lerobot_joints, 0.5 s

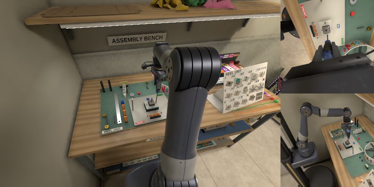R joints 12 29 72 -1 79 -108, 525 -103 229, -1 -1 -100, 99 11 -1, 31. Torso joints 519. Base. Camera 21 133 688, 69 -18 -70, -25 -97 0
{"j1.pos": 12.3, "j2.pos": 29.4, "j3.pos": 71.6, "j4.pos": -0.6, "j5.pos": 79.2, "j6.pos": -108.3, "grip.pos": 28, "t1.pos": 519.0, "forward.pos": 0.0, "left.pos": 0.0, "turn_left.pos": 0.0}

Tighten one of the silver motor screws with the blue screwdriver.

{"j1.pos": 12.5, "j2.pos": 29.0, "j3.pos": 73.3, "j4.pos": -0.7, "j5.pos": 77.6, "j6.pos": -131.5, "grip.pos": 20, "t1.pos": 519.0, "forward.pos": 0.0, "left.pos": -0.1, "turn_left.pos": 0.0}
